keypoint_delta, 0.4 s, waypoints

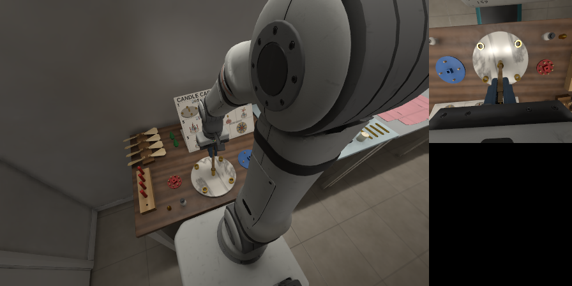R -6 531 378, 1 100 -1, -93 0 -38, 9. Base. Camera 728, 0 78 63, 100 0 0

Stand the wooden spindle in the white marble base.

R500504499491501498508501505 B500500500
